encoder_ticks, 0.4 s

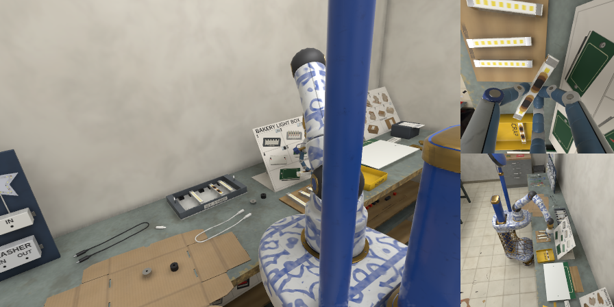R joints 28 38 -18 97 16 47 -25, 431 -319 91, 0 0 -100, 88 -47 0, 10, tips 0 -22 147, 8 5 145, -5 6 146. Torso joints 586. Base. Camera -280 452 594, 82 -44 -36, -51 -86 -10
2363,2485,1844,3155,2225,2580,1765,10,0,-22,147,8,5,145,-5,6,146,586,0,0,2048

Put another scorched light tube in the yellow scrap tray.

2547,2584,1892,2987,2191,2636,1497,0,0,-12,143,1,1,141,2,-2,140,586,0,0,2048
